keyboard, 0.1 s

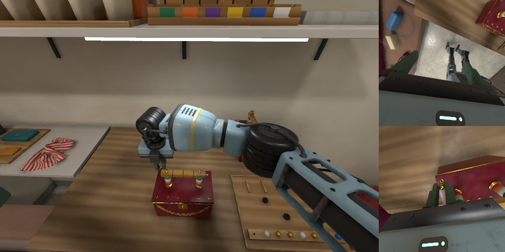R -109 464 358, 0 100 1, 100 0 -3, 15. L -326 204 98, 0 100 0, 99 0 12, 110. Base. Head -7 37. Camera 1409, 0 60 80, 100 0 0

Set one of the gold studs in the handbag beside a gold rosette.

R> f4 x15
